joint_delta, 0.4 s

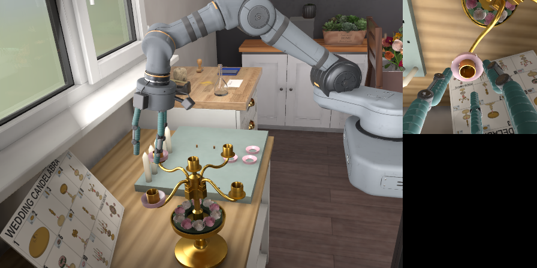R joints 33 -57 44 65 -19 69 -40, 663 124 278, 18 8 -98, -70 71 -7, 63. Torso joints 795. Camera 263 933 746, 27 -86 -43, -96 -27 -7

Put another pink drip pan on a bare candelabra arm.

R504495505505504486506494
